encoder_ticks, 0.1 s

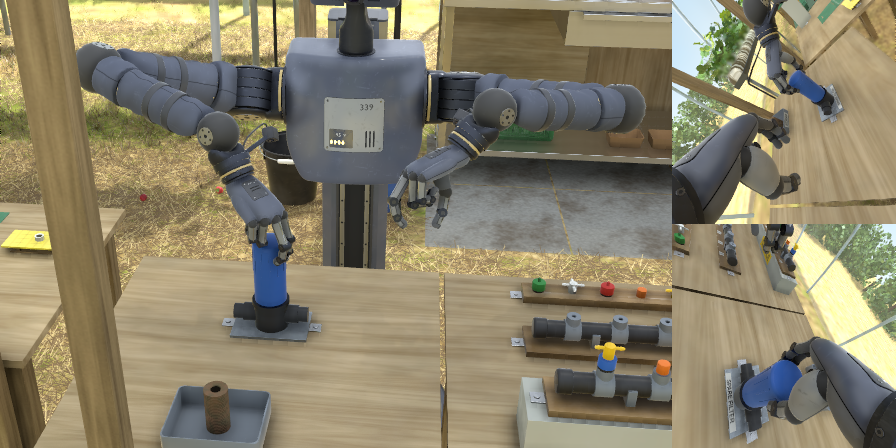R joints 124 53 -120 119 96 -43 17, 484 -137 164, 0 0 -100, 68 74 0, 50, tips 14 14 124, 24 79 125, 6 78 125, -10 41 57, -21 41 52. L joints 106 58 -88 117 105 -53 -22, 488 123 235, 28 -7 -96, -22 97 -14, 46, tips 15 -16 124, 24 -77 125, 6 -78 126, -10 -40 66, -21 -39 60. Torso joints 650. Base. Camera 1762 42 930, -87 -4 -49, -5 100 0
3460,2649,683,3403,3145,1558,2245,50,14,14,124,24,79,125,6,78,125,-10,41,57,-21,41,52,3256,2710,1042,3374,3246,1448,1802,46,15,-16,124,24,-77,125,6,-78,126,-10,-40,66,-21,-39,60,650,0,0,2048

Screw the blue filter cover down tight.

3464,2629,699,3463,2945,1472,2625,35,19,50,115,22,60,122,6,60,120,-10,41,57,-21,40,52,3257,2710,1042,3375,3245,1448,1802,46,15,-17,124,24,-77,125,6,-78,125,-10,-40,66,-21,-39,60,650,0,0,2048
